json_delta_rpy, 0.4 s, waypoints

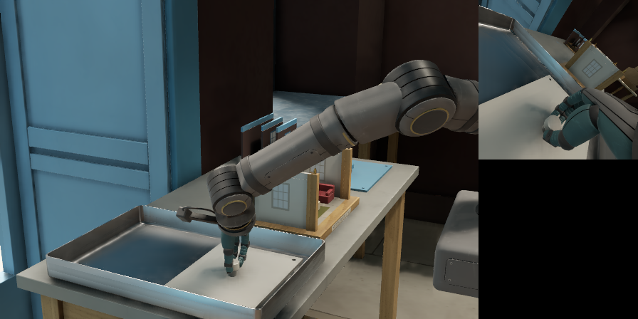R 526 172 34, 12 -3 -99, 12 -99 4, 19, tips 12 22 104, 18 55 105, 3 53 105. Base. Camera 69 1121 538, 41 -87 -28, -91 -42 0

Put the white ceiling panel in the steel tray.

{"arm": {"position": {"x": -0.8, "y": -0.1, "z": -2.0}, "grip": 0.34, "thumb": {"thumb_x": 0.1, "thumb_y": -4.7, "thumb_z": 0.0}, "index": {"index_x": 0.1, "index_y": 5.3, "index_z": 0.1}, "middle": {"middle_x": -0.1, "middle_y": 6.5, "middle_z": 0.1}}, "base": {"forward": 0.0, "left": -0.1, "turn_left": 0.0}}
